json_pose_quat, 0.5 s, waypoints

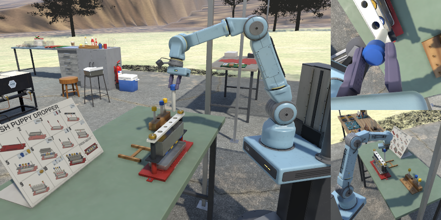R 567 -101 314, 26 22 -94, 64 -77 0, 27. Camera 799 1012 596, -17 -93 -33, -98 19 -2
{"arm": {"position": [0.567, -0.101, 0.314], "rotation": [0.057, -0.926, -0.336, -0.163], "gripper": 0.027}}

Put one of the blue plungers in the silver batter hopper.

{"arm": {"position": [0.565, -0.075, 0.302], "rotation": [0.058, -0.925, -0.337, -0.163], "gripper": 0.018}}
